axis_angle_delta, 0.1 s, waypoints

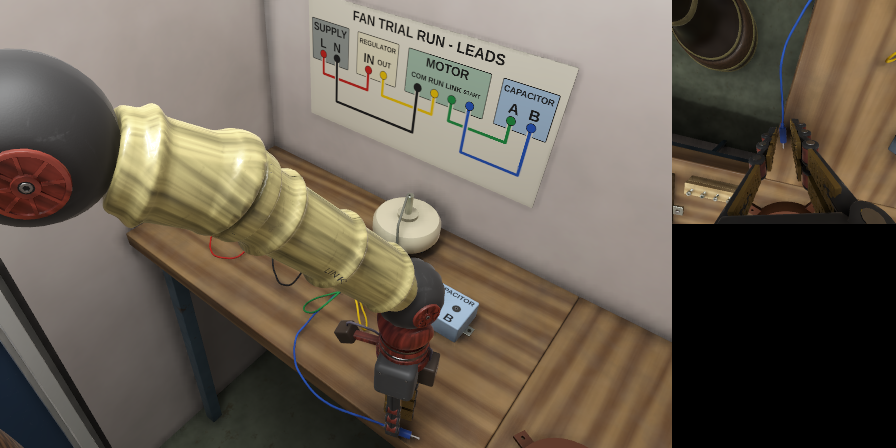R 608 -220 861, 1 -3 -100, 91 43 0, 21. Base. Camera 264 -442 1597, 52 54 -66, 73 -69 1

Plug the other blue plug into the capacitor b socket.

position: 0.0 0.0 -1.3; rotation: -0.14 -0.99 -0.10 0.2; gripper: 2.1
base: 0.0 0.0 0.0
